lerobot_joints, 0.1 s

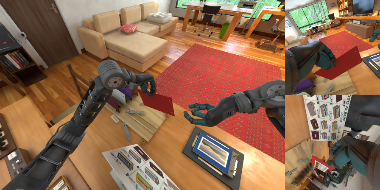R joints 75 42 -60 91 -47 81 38, 519 -61 311, 32 81 -49, -95 27 -18, 22, tips 15 28 124, 24 65 125, 7 66 125, -10 40 66. L joints 46 27 -22 113 49 -89 33, 567 112 294, 8 -37 -93, -95 25 -18, 0, tips 15 -40 124, 24 -53 125, 7 -52 125, -10 -43 56. Torso joints 305. Base. Camera 233 28 667, 62 24 -75, 36 -93 0
{"right_j1.pos": 75.3, "right_j2.pos": 42.5, "right_j3.pos": -60.5, "right_j4.pos": 91.1, "right_j5.pos": -47.4, "right_j6.pos": 81.4, "right_j7.pos": 38.3, "right_grip.pos": 23, "right_thumb_x.pos": 15.1, "right_thumb_y.pos": 28.2, "right_thumb_z.pos": 124.2, "right_index_x.pos": 23.6, "right_index_y.pos": 65.0, "right_index_z.pos": 125.0, "right_middle_x.pos": 6.7, "right_middle_y.pos": 65.8, "right_middle_z.pos": 125.3, "right_ring_x.pos": -9.8, "right_ring_y.pos": 39.9, "right_ring_z.pos": 65.7, "left_j1.pos": 46.5, "left_j2.pos": 26.7, "left_j3.pos": -21.7, "left_j4.pos": 113.3, "left_j5.pos": 48.5, "left_j6.pos": -89.2, "left_j7.pos": 33.4, "left_grip.pos": 0, "left_thumb_x.pos": 15.0, "left_thumb_y.pos": -40.4, "left_thumb_z.pos": 123.6, "left_index_x.pos": 23.5, "left_index_y.pos": -53.0, "left_index_z.pos": 124.9, "left_middle_x.pos": 6.5, "left_middle_y.pos": -52.2, "left_middle_z.pos": 124.9, "left_ring_x.pos": -9.9, "left_ring_y.pos": -43.1, "left_ring_z.pos": 55.9, "t1.pos": 305.1, "forward.pos": 0.0, "left.pos": 0.0, "turn_left.pos": 0.0}

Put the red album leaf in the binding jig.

{"right_j1.pos": 75.0, "right_j2.pos": 41.3, "right_j3.pos": -60.8, "right_j4.pos": 89.8, "right_j5.pos": -47.1, "right_j6.pos": 81.4, "right_j7.pos": 38.0, "right_grip.pos": 23, "right_thumb_x.pos": 15.2, "right_thumb_y.pos": 28.7, "right_thumb_z.pos": 124.6, "right_index_x.pos": 23.6, "right_index_y.pos": 65.1, "right_index_z.pos": 125.0, "right_middle_x.pos": 6.7, "right_middle_y.pos": 65.0, "right_middle_z.pos": 125.5, "right_ring_x.pos": -9.7, "right_ring_y.pos": 39.9, "right_ring_z.pos": 65.8, "left_j1.pos": 46.5, "left_j2.pos": 26.7, "left_j3.pos": -21.7, "left_j4.pos": 113.3, "left_j5.pos": 48.6, "left_j6.pos": -89.2, "left_j7.pos": 33.3, "left_grip.pos": 0, "left_thumb_x.pos": 15.3, "left_thumb_y.pos": -54.5, "left_thumb_z.pos": 118.4, "left_index_x.pos": 22.2, "left_index_y.pos": -46.9, "left_index_z.pos": 122.5, "left_middle_x.pos": 5.6, "left_middle_y.pos": -44.5, "left_middle_z.pos": 120.4, "left_ring_x.pos": -9.9, "left_ring_y.pos": -43.2, "left_ring_z.pos": 55.9, "t1.pos": 305.1, "forward.pos": 0.0, "left.pos": 0.0, "turn_left.pos": 0.0}
